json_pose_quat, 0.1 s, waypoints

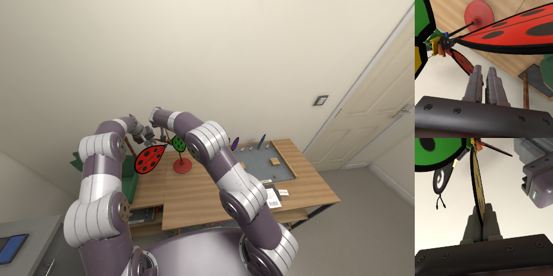R 653 119 475, 74 10 -66, -17 98 -4, 7. L 643 210 346, 32 -21 -93, -25 92 -29, 12. Base. Camera 25 -12 933, 71 -12 -69, -17 -99 0
{"right": {"position": [0.653, 0.119, 0.475], "rotation": [0.412, -0.085, 0.907, 0.019], "gripper": 0.007}, "left": {"position": [0.643, 0.210, 0.346], "rotation": [0.143, -0.149, 0.970, -0.128], "gripper": 0.012}, "base": [0.000, 0.000, 0.000]}

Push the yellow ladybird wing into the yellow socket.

{"right": {"position": [0.654, 0.118, 0.470], "rotation": [0.408, -0.081, 0.909, 0.020], "gripper": 0.000}, "left": {"rotation": [0.143, -0.149, 0.970, -0.127]}}
